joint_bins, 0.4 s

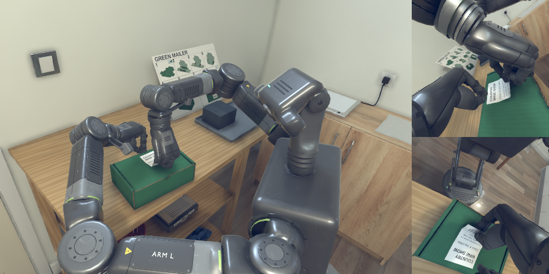R joints 121 20 -94 92 123 -90 -80, 444 -43 963, 35 -19 -91, -81 42 -40, 0, tips 14 38 123, 23 46 124, 5 48 122, -10 43 56, -22 41 51. L joints 99 25 -76 78 130 -62 -51, 525 -39 982, -5 -37 -93, 11 92 -38, 0, tips 14 -39 124, 23 -47 125, 7 -50 125, -10 -41 61, -22 -40 55. Torso joints 182. Base. Camera 94 546 1531, 29 -78 -56, -91 -40 9

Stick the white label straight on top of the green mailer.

128 128 128 128 128 128 128 0 128 128 128 128 128 128 128 128 128 128 128 128 128 128 128 125 124 121 142 122 145 137 0 128 128 128 128 128 128 128 128 128 128 128 128 128 128 128 128 128 128 128
